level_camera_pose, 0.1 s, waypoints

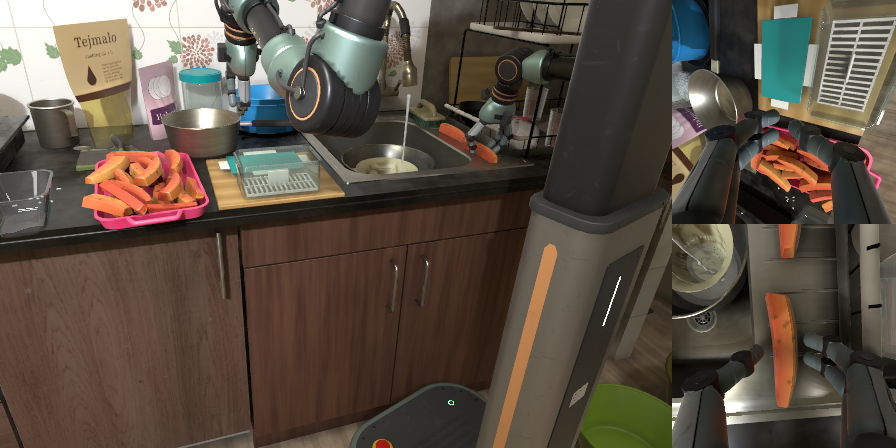R 396 393 1218, -6 94 34, 95 -5 31, 43, tips 0 -31 145, 12 29 146, -12 29 146. L -186 240 981, -14 91 40, 31 42 -85, 9, tips 0 13 145, 12 -13 147, -12 -13 147. Base. Camera 1238, 1 46 89, 100 -3 0
R599598554494594534595495531043t500500500i500500500m500500500 L453560495486591540531542415009t500500500i500500500m500500500 B500500500

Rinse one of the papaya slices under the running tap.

L454560495486591539531541414008i500501500m500501500 B500499500
